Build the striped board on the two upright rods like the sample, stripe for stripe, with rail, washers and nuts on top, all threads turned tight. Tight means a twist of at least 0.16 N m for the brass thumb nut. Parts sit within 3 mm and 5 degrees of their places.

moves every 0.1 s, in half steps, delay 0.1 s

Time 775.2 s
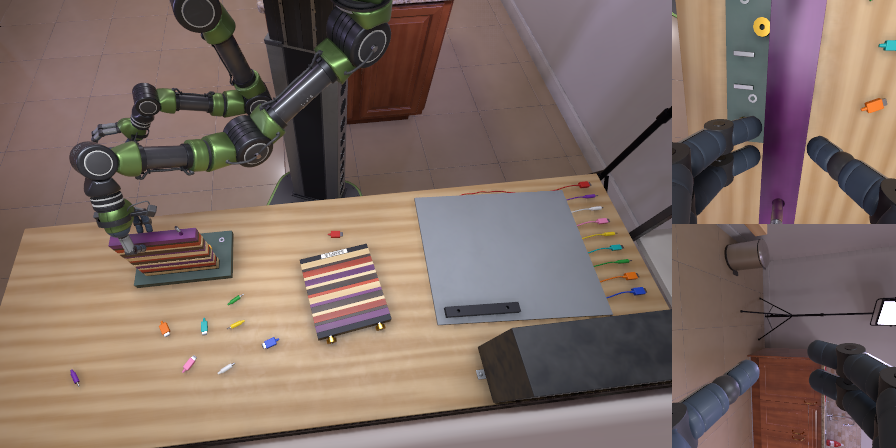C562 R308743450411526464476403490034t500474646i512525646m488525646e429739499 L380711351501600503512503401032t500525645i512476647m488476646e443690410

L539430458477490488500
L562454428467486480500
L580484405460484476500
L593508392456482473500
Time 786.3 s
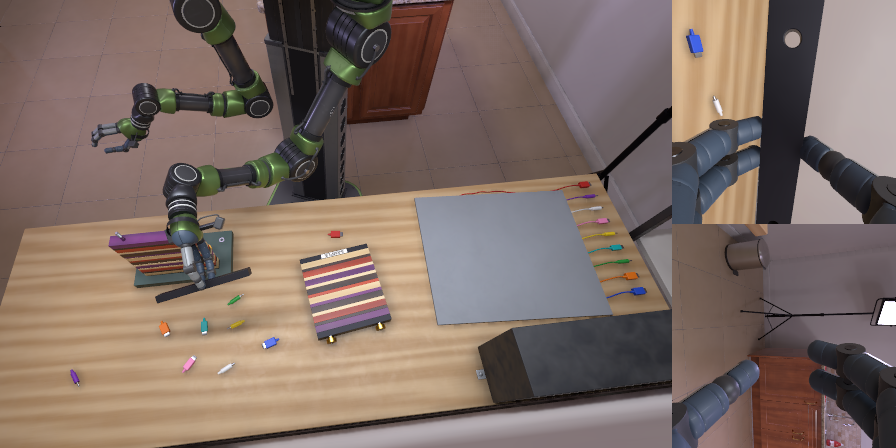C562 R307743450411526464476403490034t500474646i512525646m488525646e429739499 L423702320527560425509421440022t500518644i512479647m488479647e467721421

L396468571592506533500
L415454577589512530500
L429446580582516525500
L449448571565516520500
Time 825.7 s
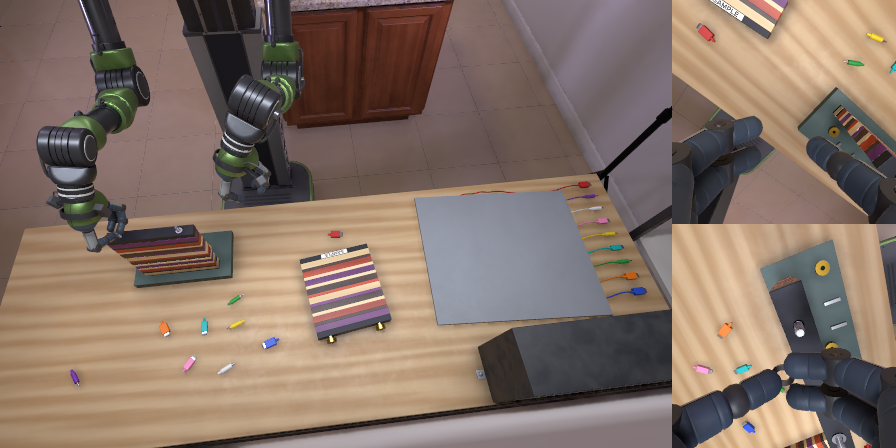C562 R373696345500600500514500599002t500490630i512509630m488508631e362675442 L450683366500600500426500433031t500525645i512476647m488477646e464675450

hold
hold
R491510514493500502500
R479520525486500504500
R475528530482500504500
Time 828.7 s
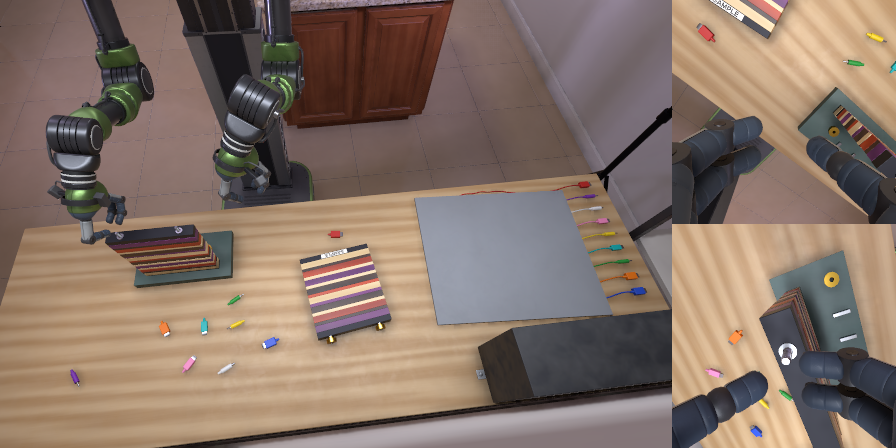C562 R369696350498599488514512598020t500481629i512518631m488518631e360680451 L450683366500600500426500433031t500525645i512476647m488477646e464675450

R499486502
hold
hold
hold
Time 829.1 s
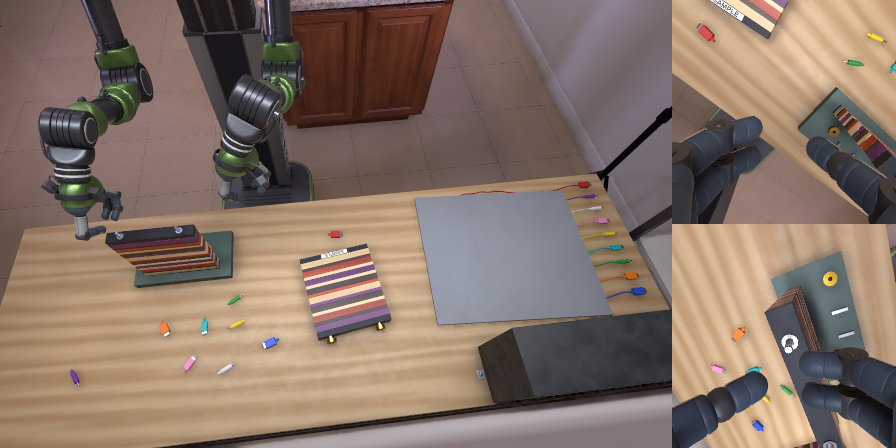C562 R369693350498599489514512598020t500481629i512518631m488518631e360679450 L450683366500600500426500433031t500525645i512476647m488477646e464675450

hold
Rt500493507i500507506m500506506
Rt500475516i500524515m500523515
Rt500456517i500543517m500543517
Rt500455509i500548509m500548509
Rt500470502
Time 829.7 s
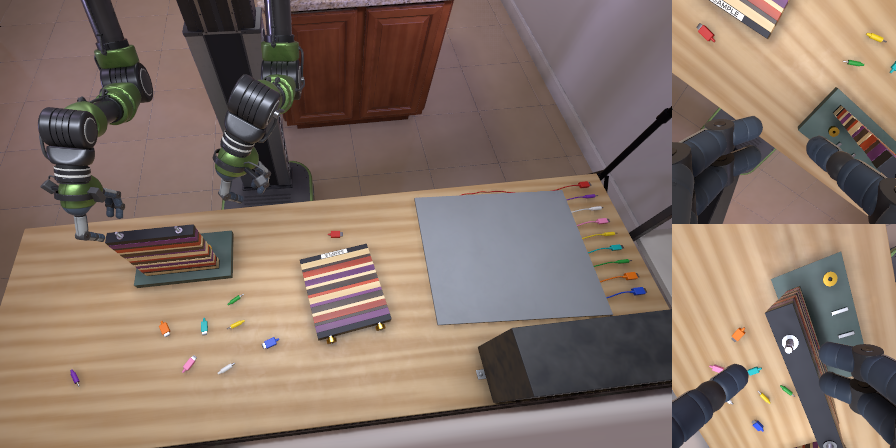C562 R369693350498599489514512598064t500459645i512540645m488539646e360679450 L450683366500600500426500433031t500525645i512476647m488477646e464675450

Rt500483498i500517498m500517498
hold
hold
R501498515500502500500t500504500i500496500m500496500
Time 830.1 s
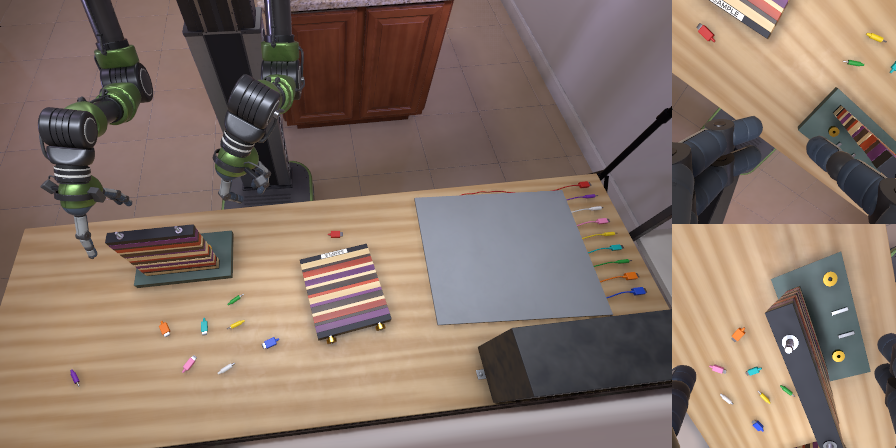C562 R369693350498599489514512598126t500425646i512574647m488574647e360679450 L450683366500600500426500433031t500525645i512476647m488477646e464675450

R502498526500504500500t500512500i500488500m500488500
R505498542500508500500i500488500
R506498551501510498500t500510499i500489499m500490499
R509498562501512498500t500511499i500489499m500490499
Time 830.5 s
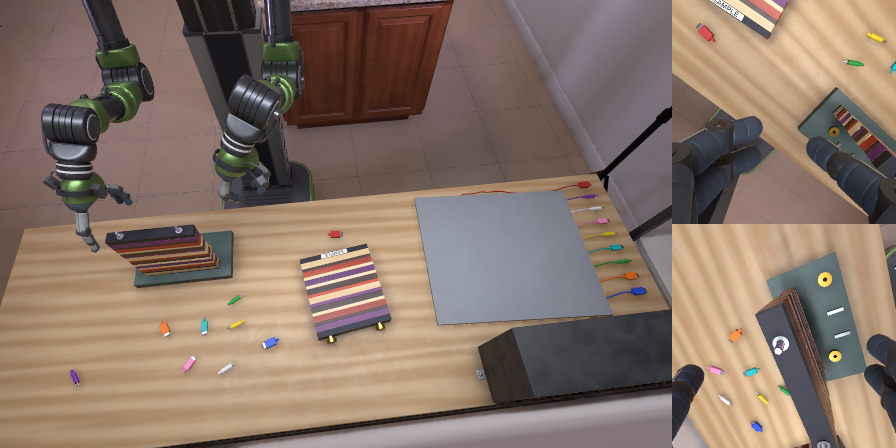C562 R369693353498599489516512598111t500435646i512563647m488564647e360680452 L450683366500600500426500433031t500525645i512476647m488477646e464675450

R509500568501514498500t500511500i500489500m500489500
R514508572501518498500t500512500i500488500m500488500
R518518571501524496500t500513500i500487500m500488500
R526532561501528496500t500512500i500488500m500488500
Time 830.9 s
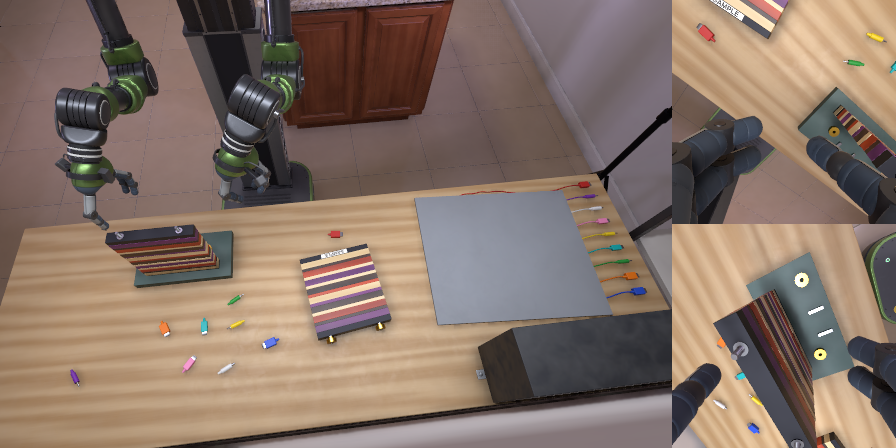C562 R371693364498599489524511596086t500448646i512551647m488551647e360683460 L450683367500600500426500433031t500525645i512476647m488477646e464675450

R530546548501532496500t500512500i500488500m500488500
R536558531503532497500t500512500i500488500m500488500
R536564518503534497500t500512500i500488500m500488500
R537568510502534494500t500512500i500488500m500488500
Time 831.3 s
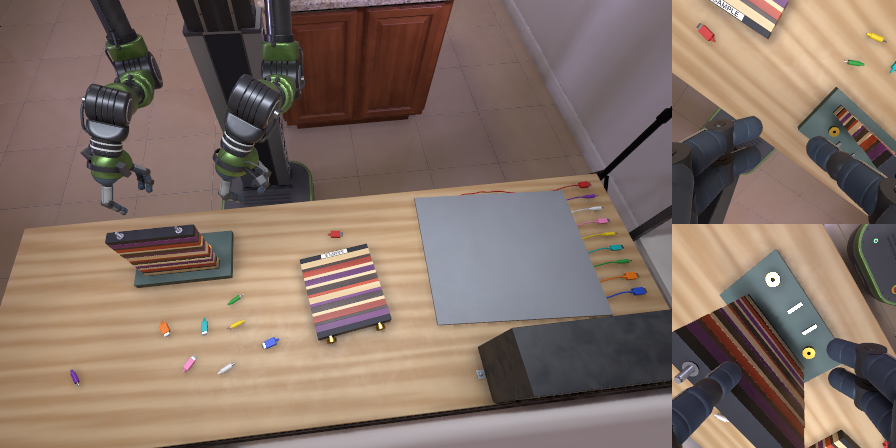C562 R376700373498599490542510590058t500462646i512536647m488537647e361685468 L450683367500600500426500433031t500525645i512476647m488477646e464675450

R537568508502534494500t500503500i500498500m500497500
R538568506501532496500t500513497i500490498m500489498
R538568506501532496500t500502500i500499500m500498500
R538568506501532496500t500512497i500490498m500490498
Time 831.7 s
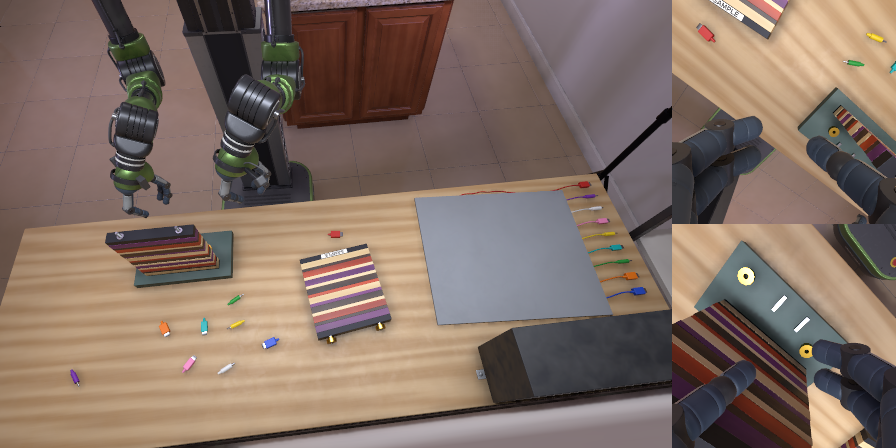C562 R382712374499600492559507580038t500473645i512527646m488528647e362685469 L450683366500600500426500433031t500525645i512476647m488477646e464675450

R537568508501534496500t500499501i500499501m500499501
R538566506501534496500t500506499i500495499m500495499
R538566506501534496500t500495502i500502501m500502501
R536568506502532494500
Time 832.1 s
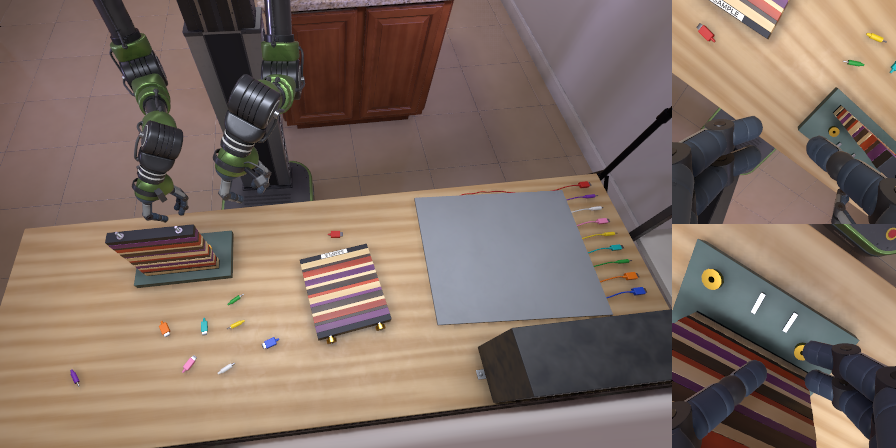C562 R390726375500600493576505565024t500480644i512521646m488521646e365684466 L450683366500600500426500433031t500525645i512476647m488477646e464675450

R537568504500532494500
R535566497500530494500t500498500
R533566490501528496500
R530562480501522496500
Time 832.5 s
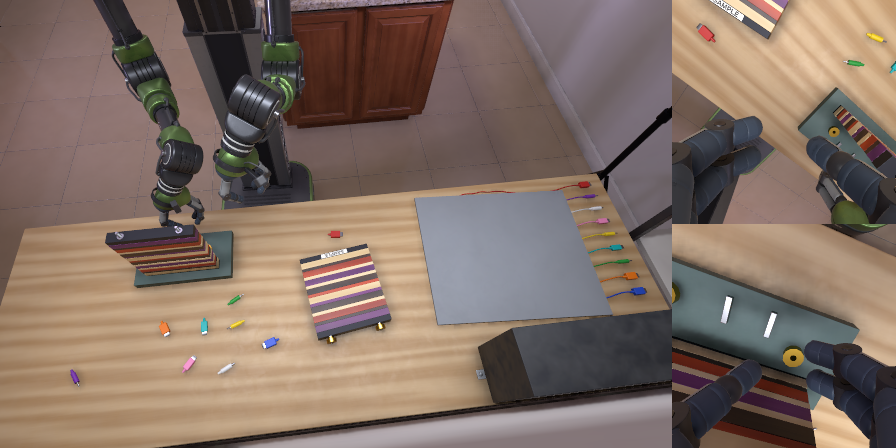C562 R396736375501600493586502551031t500475646i512523646m488523647e368683464 L450683366500600500426500433031t500525645i512476647m488477646e464675450

R525556475501518498500
R520548471501514498500
R517538474501510498500
R511530479
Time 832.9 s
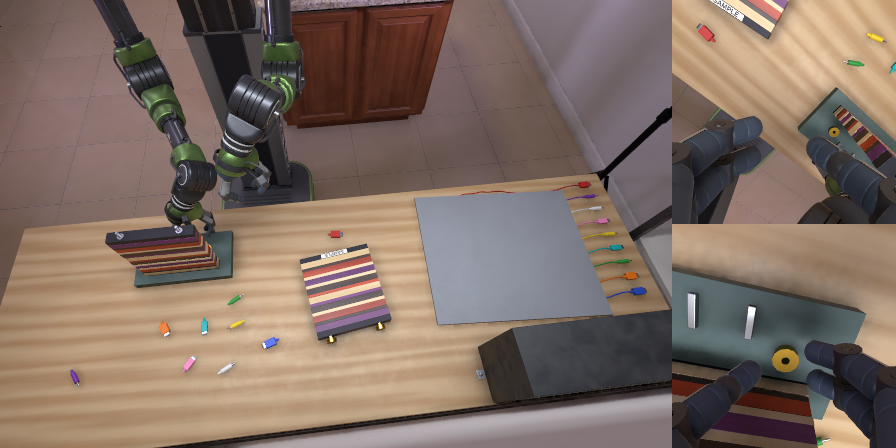C562 R401748370502600494592501540031t500475645i512523646m488523647e374679454 L450683366500600500426500433031t500525645i512476647m488477646e464675450

R507522485498504499500
R505512491
hold
hold
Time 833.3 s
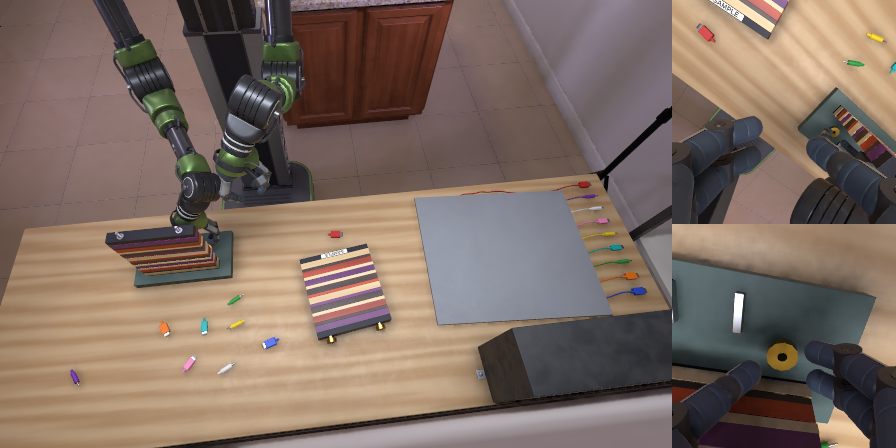C562 R402752367502600494593500538031t500475645i512523646m488523647e375677451 L450683366500600500426500433031t500525645i512476647m488477646e464675450

hold
R495516496
R492532491503502499500
R492542491
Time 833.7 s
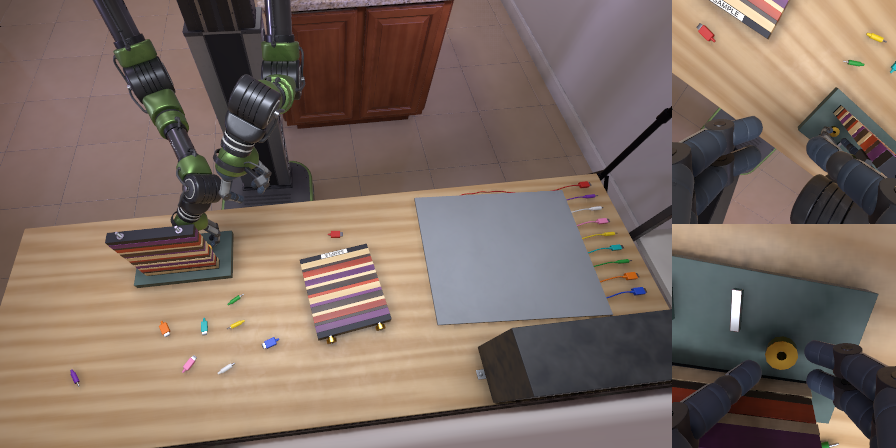C562 R402753367502600493593500538031t500475645i512523646m488523647e376677451 L450683367500600500426500433031t500525645i512476647m488477646e464675450

R497540497
R499528502
hold
hold
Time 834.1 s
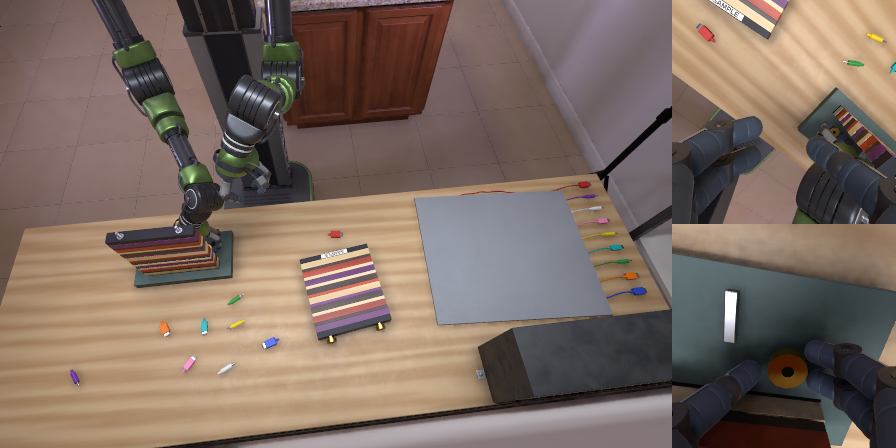C562 R402760366503600495593500537031t500475645i512523646m488523647e377675447 L450683366500600500426500433031t500525645i512476647m488477646e464675450

hold
hold
Ri500501500
Rt500505500i500496500m500495500
hold
